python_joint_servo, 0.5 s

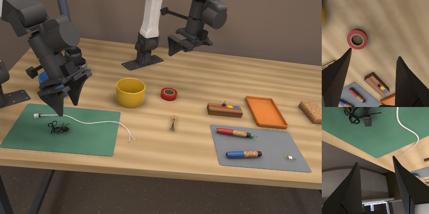R joints 27 -18 128 38 91 4, 309 -173 915, 47 22 -85, -39 92 2, 55. L joints 7 3 93 87 89 7, 284 265 981, -6 -1 -100, -1 100 -1, 75. Camera 879 -411 1379, -55 59 -59, 65 74 13
right.servo_j([0.476, -0.311, 2.240, 0.666, 1.596, 0.073])
right.gripper.move(0.055)
left.servo_j([0.116, 0.053, 1.625, 1.521, 1.551, 0.128])
left.gripper.move(0.075)

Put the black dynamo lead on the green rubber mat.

right.servo_j([0.476, -0.290, 2.076, 0.777, 1.596, 0.073])
